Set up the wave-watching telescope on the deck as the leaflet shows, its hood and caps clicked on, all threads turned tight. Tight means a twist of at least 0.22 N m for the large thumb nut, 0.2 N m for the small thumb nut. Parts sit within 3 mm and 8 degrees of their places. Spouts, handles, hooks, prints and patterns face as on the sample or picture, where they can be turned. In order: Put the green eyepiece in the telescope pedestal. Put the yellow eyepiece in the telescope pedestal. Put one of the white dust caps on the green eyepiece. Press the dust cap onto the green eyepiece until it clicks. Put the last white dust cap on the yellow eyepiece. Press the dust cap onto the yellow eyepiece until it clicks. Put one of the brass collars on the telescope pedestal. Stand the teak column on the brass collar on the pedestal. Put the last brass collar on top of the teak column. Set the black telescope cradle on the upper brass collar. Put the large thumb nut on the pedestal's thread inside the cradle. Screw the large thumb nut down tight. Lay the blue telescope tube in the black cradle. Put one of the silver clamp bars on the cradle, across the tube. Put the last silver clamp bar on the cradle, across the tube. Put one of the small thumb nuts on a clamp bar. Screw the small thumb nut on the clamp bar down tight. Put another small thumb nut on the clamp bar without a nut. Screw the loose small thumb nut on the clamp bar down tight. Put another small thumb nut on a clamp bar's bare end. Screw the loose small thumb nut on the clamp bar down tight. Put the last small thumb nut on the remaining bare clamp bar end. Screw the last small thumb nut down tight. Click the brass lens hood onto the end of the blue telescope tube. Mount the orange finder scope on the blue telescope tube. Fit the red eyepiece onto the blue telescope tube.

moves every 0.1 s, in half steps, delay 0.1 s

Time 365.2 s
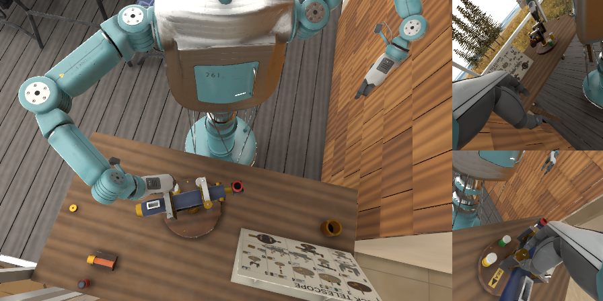C571 R453726294500600500598500521009t509530623i516562625m506545563e385664338 L616707378500600500556500583033t515486624i515420625m506456574e606633457

R497500503501514502500
R498500501499514503500
R498500501498512501500t517537482
R498500501500512500500
R498500501500514500500
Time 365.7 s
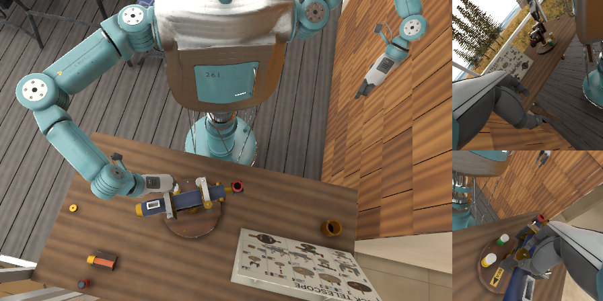C571 R453726294500600500599500512010t511529624i516562625m506545563e383663340 L616707378500600500556500583033t515486624i515420625m506456574e606633457

R498500501500514500500
R500500500500496500500
hold
hold
hold
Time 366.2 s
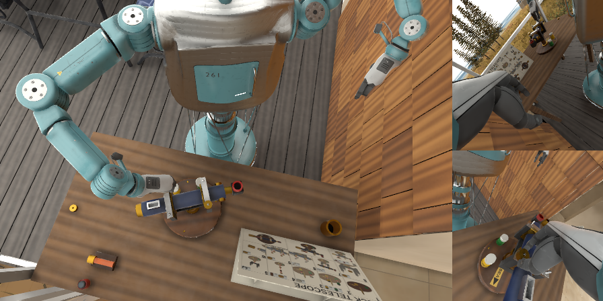C571 R453726294500600500599500511010t513529624i516562625m506545563e383664340 L616707378500600500556500583033t515486624i515420625m506456574e606633457

Rt516538482i506467484
R499500503500506500500
R499500503500518500500
R500500500500528500500
R500500500500532500500
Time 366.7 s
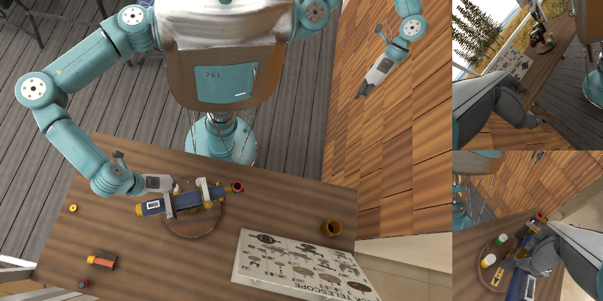C571 R453726294500600500600500504011t515528624i515563625m506545562e382664341 L616707378500600500556500583033t515486624i515420625m506456574e606633457

R500500500500526500500
R500500500500516500500
hold
hold
hold
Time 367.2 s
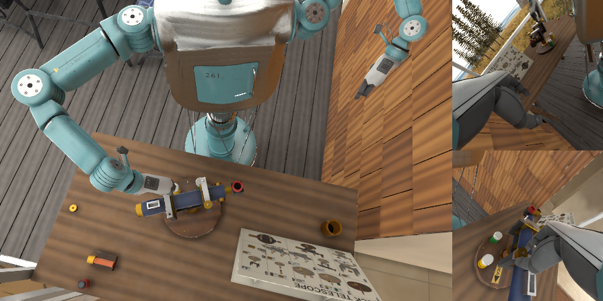C571 R453726293500600499599500489010t519529624i515562625m506545562e380663343 L616707377500600500556500583033t515486624i515420625m506456574e606633457

R502500510t506522492i503481493
R502498510t501502500i500498500
Rt500499500i500501500
Rt501499500i500501500
Rt502499499i500501499
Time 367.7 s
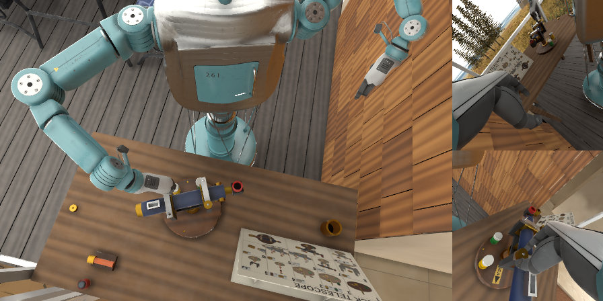C571 R453725294500600500599500489013t517527625i515564626m506545562e380663344 L616707378500600500556500583033t515486624i515420625m506456574e606633457

Rt501499499i500501499
Rt500493500i500507500m500500502
Rt498493500i500510500m500498507
Rt497496500i500506500m500498508
Rm500499507
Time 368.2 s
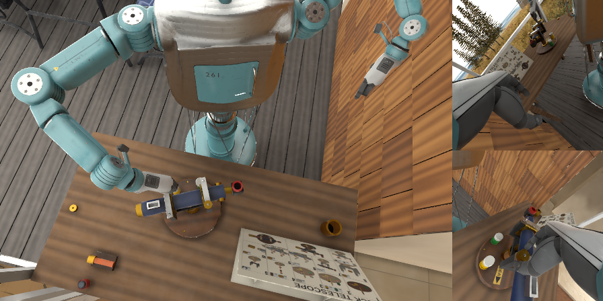C571 R453725295500600500599500489023t517520624i515573625m506543567e380663344 L616707378500600500556500583033t515486624i515420625m506456574e606633457

Rm500501505
Rm500501504
Rt500501500
R500500500500492500500
R498500501500478500500
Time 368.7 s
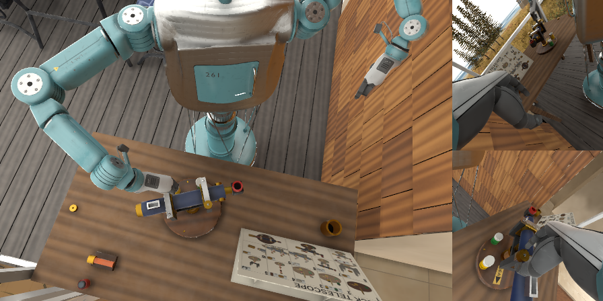C571 R453725294500600500599500490023t515520624i515573625m506544574e380663344 L616707378500600500556500583033t515486624i515420625m506456574e606633457

R497500499500452500500
R499500498500424500500e541504455
R500500500500406500500
R502498499500398500500
R502498499500406500500
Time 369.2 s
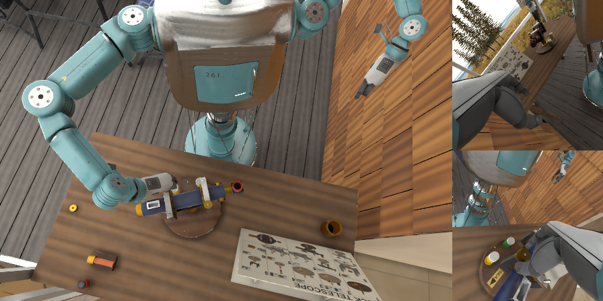C571 R452725294500600500589500546023t515521624i515573625m506544574e387664336 L616707378500600500556500583033t515486624i515420625m506456574e606633457

R500500500500422500500
R500500500500446500500e542496472
R500500500501474502500
hold
hold
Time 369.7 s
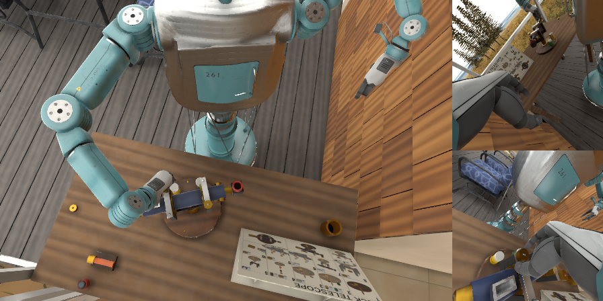C571 R453725294500600500556500583023t515521624i515573625m506544574e400665326 L616707378500600500556500583033t515486624i515420625m506456574e606633457

hold
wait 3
Rt500504500i500496500
R500502500
R500504500
Rt499503500i500496500
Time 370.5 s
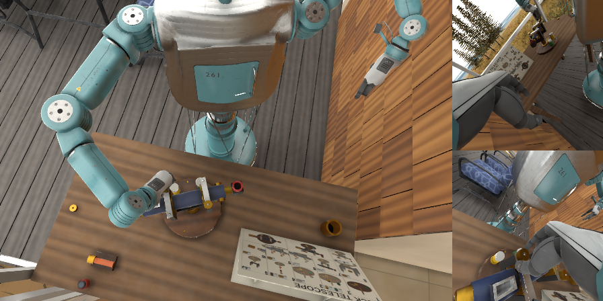C571 R452725294500600500556500583019t516523624i515571625m507544574e400665326 L616707378500600500556500583033t515486624i515420625m506456574e606633457

R500502500500502500500t499503500
Rt500503500i500496500
R500500500499504498500t500503500i500496500
R500498500499510498500t500504500i500496500
R500500500500518500500t501506499i501494499
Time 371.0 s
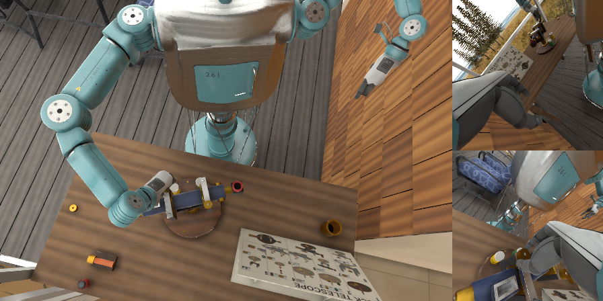C571 R453726294500600500558500581013t515527624i515567625m507544574e400665327 L616707378500600500556500583033t515486624i515420625m506456574e606633457

R500500500500526500500t502520493i503480493m500500497
R500500500500532500500t504533486i506468485
R500500500500534500500t505535484i506466483m500500497
R500498500500534500500t505536484i506466483m500500497
R500498500500534500500i506466484m500500497
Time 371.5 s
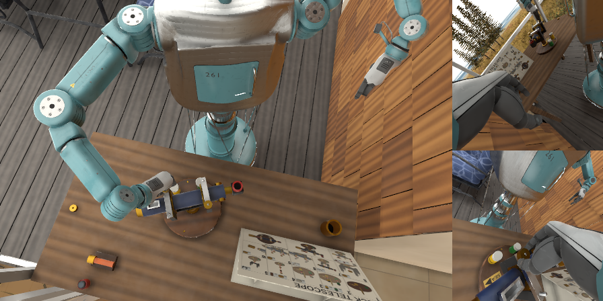C571 R452726294500600500577500564009t513530624i516564625m507544571e395666330 L616707378500600500556500583033t515486624i515420625m506456574e606633457

R500498500500534500500t507535484m500500497
R502498499500534500500t509535484m500500497e476492520
R502498499499534498500
R501498497499534498500t512536484m500500497
R501500497500534500500
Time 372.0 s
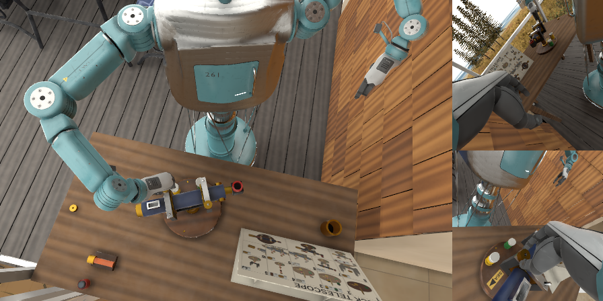C571 R452726295500600500592500539008t508530623i518563625m507544567e388665335 L616707378500600500556500583033t515486624i515420625m506456574e606633457

R501498497500534500500t516536484i504468484m500500497
R500498496500530500500
R500498496499522498500t519536483m500501498
R500498496498514501500
R500498496498512501500
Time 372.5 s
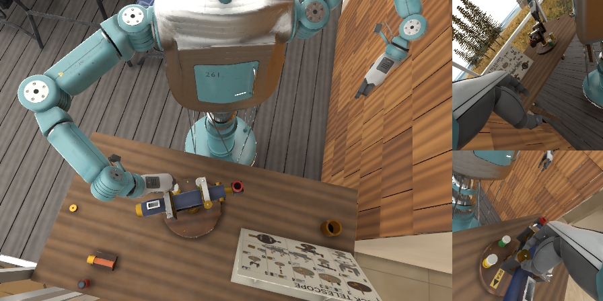C571 R453726295501600501599499516008t505530623i518562625m507545563e384665340 L616707378500600500556500583033t515486624i515420625m506456574e606633457

R499500503502496499500t520536483
Ri505470485
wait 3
R498502510t509519494i502484494
Rt500499500i500499500
Ri500501500
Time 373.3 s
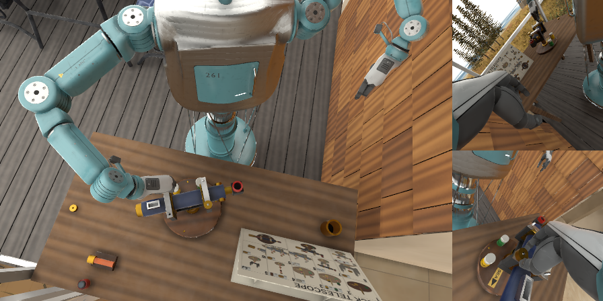C571 R453726294501600500599499517008t510530623i516562624m507545563e384665339 L616707378500600500556500583033t515486624i515420625m506456574e606633457

Rt501499500i500501500
R498500505t502499500i500501500
R499498503t502499500i500502500
R499488503t504491500i500509500m500499504
R501478502t506490500i500511500m500499506
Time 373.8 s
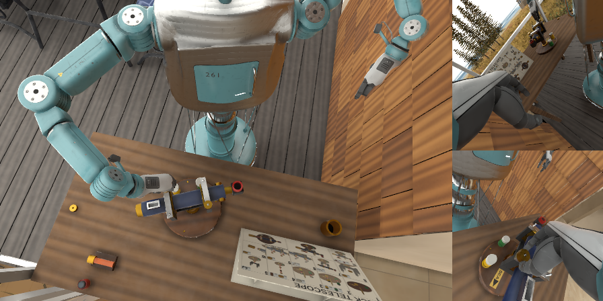C571 R453725295501600501599499517014t509526624i515566625m507545563e384665340 L616707378500600500556500583033t515486624i515420625m506456574e606633457

R500474500t506493500i500507500m500500506
R500478500t503499501i500501501m500500506
R500486500m500500506
hold
Rt500501500i500499500
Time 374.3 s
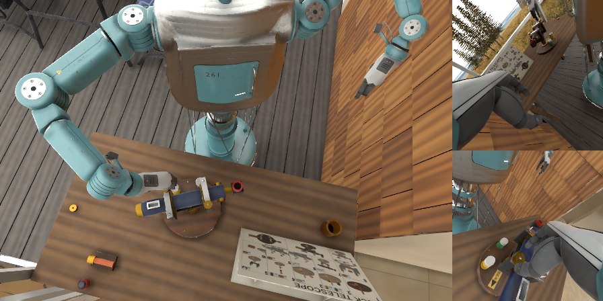C571 R453721295501600501599499517026t515518624i515575626m507544570e383663340 L616707378500600500556500583033t515486624i515420625m506456574e606633457

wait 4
R500502500
hold
hold
hold
R493494499500510500500i499501500
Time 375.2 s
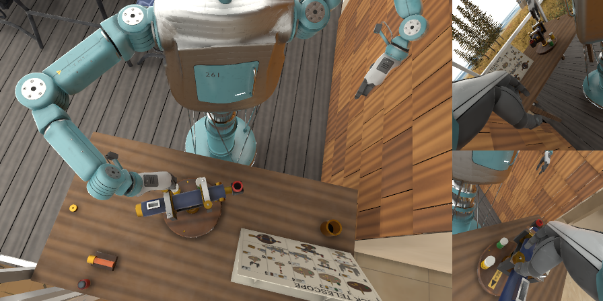C571 R453721295501600501599499517024t515520624i516573626m507544574e383663340 L616707378500600500556500583033t515486624i515420625m506456574e606633457

R482486499500520500500
R459476497500530500500t500499500i500501500
R438468495501534502500
R421470494501538502500
R412480494498538501500
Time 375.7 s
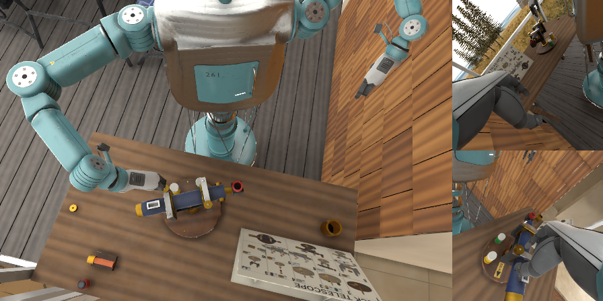C571 R443715294500600501600500495025t515519624i515574626m507544574e377661347 L616707378500600500556500583033t515486624i515420625m506456574e606633457

R406494492498540501500
R406504492500538500500
R406516492500538500500
R408524491500538500500
R409534493501538502500
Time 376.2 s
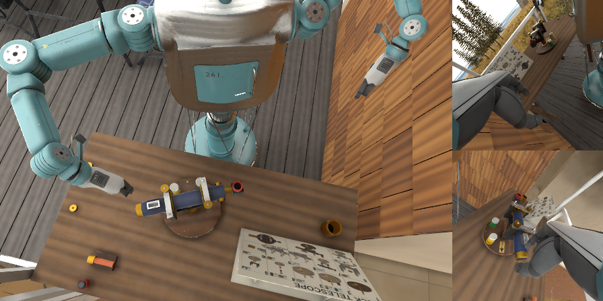C571 R419716292500600500592500461025t515519624i515574626m507544574e369660362 L616707378500600500556500583033t515486624i515420625m506456574e606633457

R412538494501538502500
R416544494501540502500
R418548493499540503500
R420552492498538501500
R421554494498538501500
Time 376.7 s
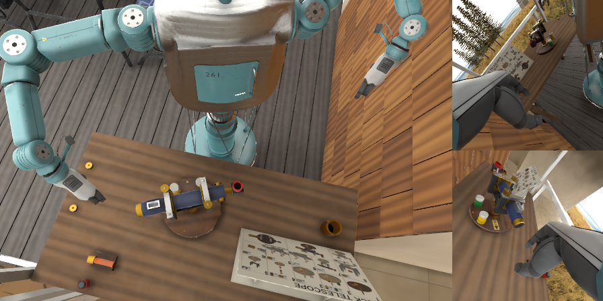C571 R399725290500600501575501434025t515519624i515574626m507544574e366661371 L616707378500600500556500583033t515486624i515420625m506456574e606633457

R423556495500538500500
R425560494501538502500
R427562493501538502500
R430564494499538503500
R431566494498538501500
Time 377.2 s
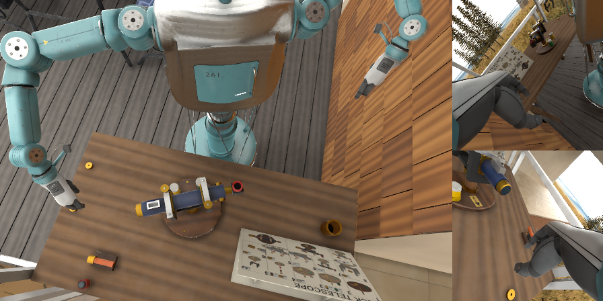C571 R377742288500600501546501411025t515519624i515574626m507544574e365663373 L616707378500600500556500583033t515486624i515420625m506456574e606633457

R432568495498538501500e506514475
R434570495500540500500
R438568493499540503500
R446570496501538502500
R454564496501534502500
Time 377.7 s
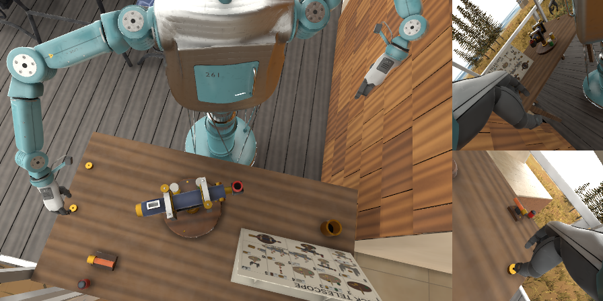C571 R362758287500600501516501401025t515519624i515574626m507544574e368667367 L616707378500600500556500583033t515486624i515420625m506456574e606633457

R471550498500526500500
R487534499498516501500
R496518500
hold
hold
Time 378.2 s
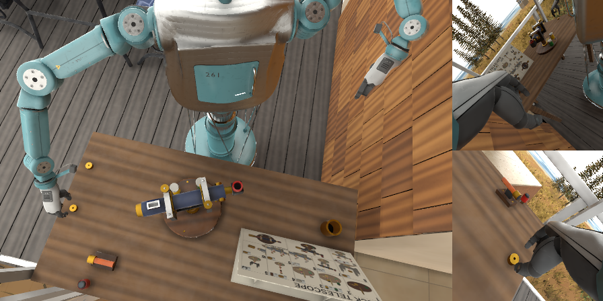C571 R355769286499600500496500400025t515519624i515574626m507544574e371674362 L616707378500600500556500583033t515486624i515420625m506456574e606633457

hold
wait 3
R500514500
R502528499
R502538499
R500540500t500503500i500496500
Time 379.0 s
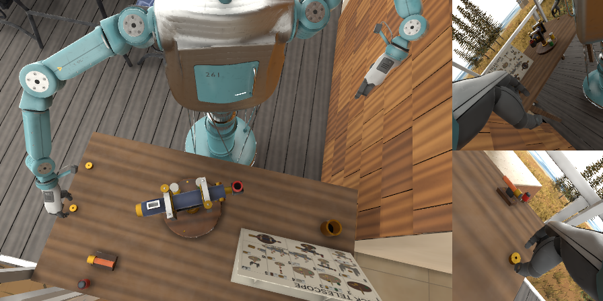C571 R355772286499600500497500400025t515519624i515574626m507544574e372676361 L616707378500600500556500583033t515486624i515420625m506456574e606633457

R502536499t500509500i500490500
R501528502500502500500t500512500i500487500
R500516500t500511500i500493499
Rt500499500i500497499
Rt501503499i501493498
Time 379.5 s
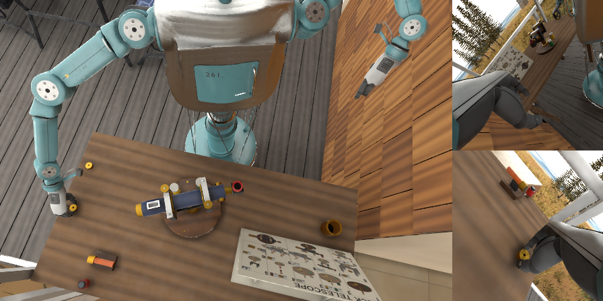C571 R356779286500600500496500400013t515527625i515566626m507544574e375684360 L616707378500600500556500583033t515486624i515420625m506456574e606633457

Rt501509497i502488497m500500497
Rt501513496i502485496
Rt501513496i502487496m500500497
Rt501512497i501489497m500500497
R500488500t500506499i500495499m500500497
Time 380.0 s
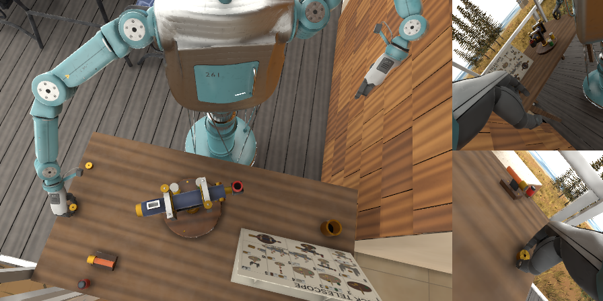C571 R356780286499600500496500400012t515527624i516563625m507544571e375684360 L616707378500600500556500583033t515486624i515420625m506456574e606633457

R500468500m500500497
R504456500500494500500m500500497
R516462502499484498500m500500497
R535464504502474499500t501508498i501492498m500500497
R555456506502468499500t501509498i502491498
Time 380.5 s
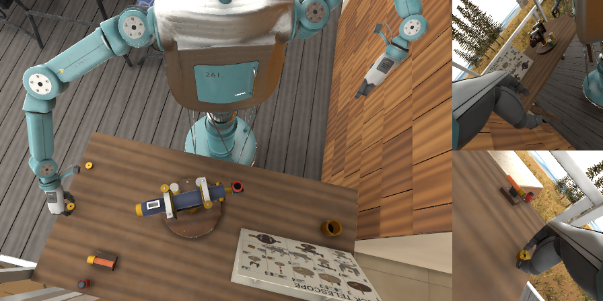C571 R357773286500600500501500400013t515526624i515564626m507544566e372678362 L616707378500600500556500583033t515486624i515420625m506456574e606633457

R571444507500464500500t501511497i502489497m500501498
R581440510499462498500t501512497i502488496
R584438511499460498500t501513497i501487496
R584438511502460499500t501513497i502487496m500500499
R583438509502462499500i502487496
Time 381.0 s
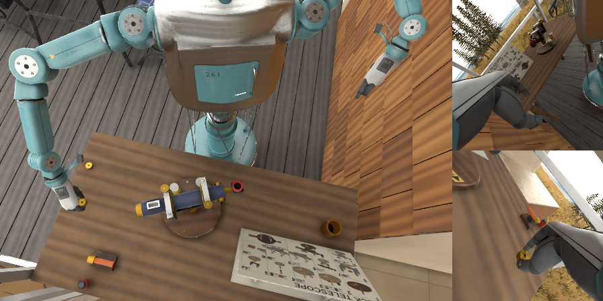C571 R375759289500600500532500405012t515527624i515563625m507545564e367668368 L616707378500600500556500583033t515486624i515420625m506456574e606633457

R583438509502462499500
R584440511499462498500
R584440511499462498500
R585440508501460497500
R585442508502460499500
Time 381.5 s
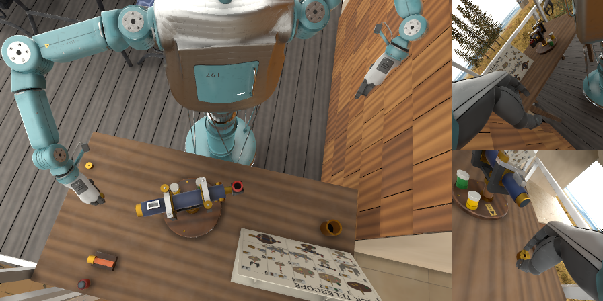C571 R396743291499600500562500422012t515527624i516563625m507545563e366664371 L616707378500600500556500583033t515486624i515420625m506456574e606633457

R587442509500462500500
R587444509500462500500
R587444509501462497500
R587446509501462497500
R588446511502462499500
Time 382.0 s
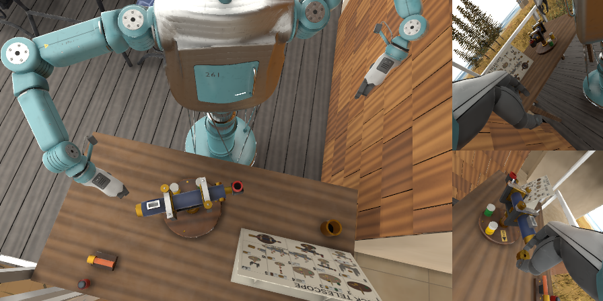C571 R418729294500600500585500448012t515527624i516563625m507545563e367663367 L616707378500600500556500583033t515486624i515420625m506456574e606633457

R590448510500460500500
R591452512500460500500
R592454509502462499500
R593456511502462499500e539496434
R594460510499462498500e543494435
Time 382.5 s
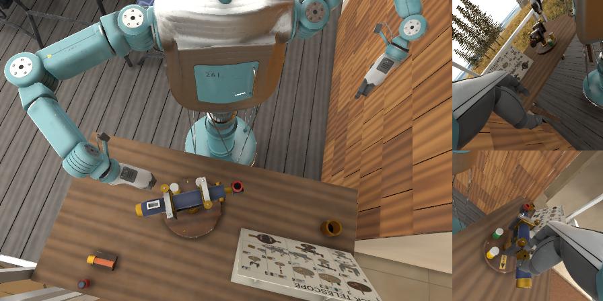C571 R442716297499600500598501480012t515527624i516563625m507545563e373664354 L616707378500600500556500583033t515486624i515420625m506456574e606633457

R597466511499462498500e552496431
R600472512500462500500e558496430
R600486512502462499500e566500431
R599502510502462499500e573506434
R588524511499462498500e573516443
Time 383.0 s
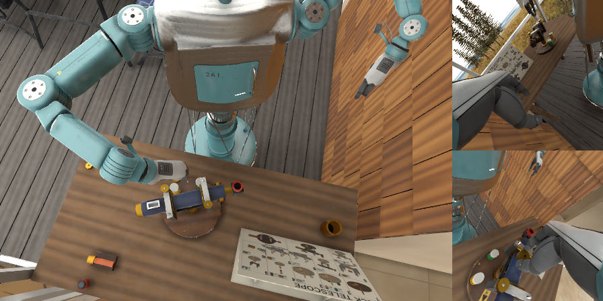C571 R467708300500600500599500514012t515527624i516563625m507545563e387663336 L616707378500600500556500583033t515486624i515420625m506456574e606633457

R572546509499464498500t501512497i501489497
R546554505500472500500t502514496i502487496
R521548504500482500500
R505532502
R500514500t501509498i501491498
